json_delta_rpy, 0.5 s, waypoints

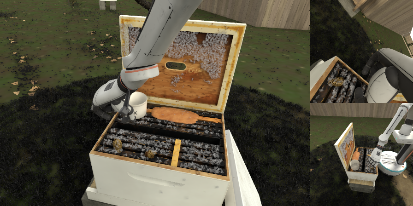R 529 515 754, 31 -8 -95, 10 99 -5, 27, tips 24 33 155, 23 101 157, 9 62 106, -14 57 94, -31 55 85. Camera -20 262 1220, 82 17 -55, 22 -98 2

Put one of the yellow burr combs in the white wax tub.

{"arm": {"position": {"x": 0.1, "y": 11.8, "z": -52.0}, "rotation": {"roll": 1.2, "pitch": -5.0, "yaw": 32.0}, "thumb": {"thumb_x": 0.0, "thumb_y": -0.1, "thumb_z": 0.0}, "index": {"index_x": 0.0, "index_y": -0.5, "index_z": 0.2}, "middle": {"middle_x": 0.0, "middle_y": 0.0, "middle_z": 0.1}, "ring": {"ring_x": -0.8, "ring_y": 0.1, "ring_z": -0.3}, "little": {"little_x": 0.8, "little_y": 0.2, "little_z": -0.7}}}
